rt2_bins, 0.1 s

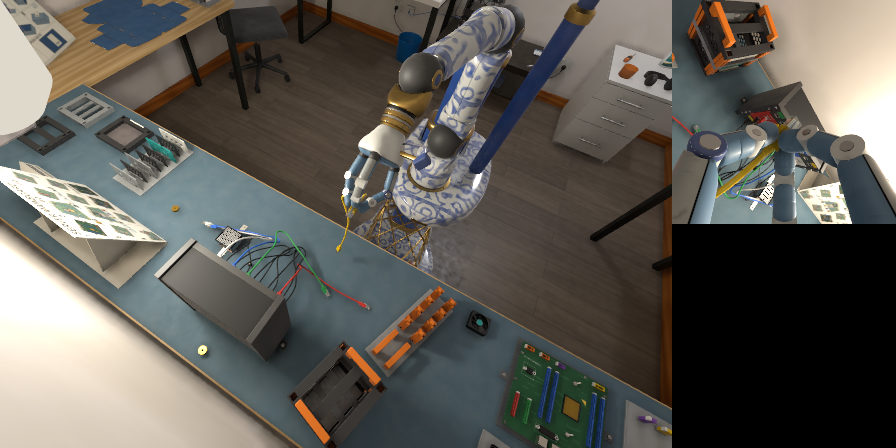R 566 -112 474, 77 -6 -64, 25 -89 38, 6, tips 0 -14 146, 3 2 141, -12 8 147. Base. Camera 906 -24 953, -49 -18 -85, -44 89 7

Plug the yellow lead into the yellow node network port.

0 128 128 128 128 128 128 255 128 129 127 126 127 126 130 127 127 128 136 128
